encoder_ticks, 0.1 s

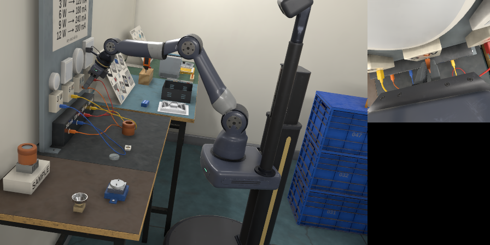R joints 20 46 49 4 57 -10, 705 -219 184, 48 -11 -87, -20 -98 1, 11. Torso joints 403. Base. Camera 595 1465 704, -19 -91 -36, -98 16 13
2275,2569,2600,2097,2691,1933,11,403,0,0,2048

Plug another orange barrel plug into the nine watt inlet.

2273,2583,2578,2097,2685,1936,0,403,0,0,2048
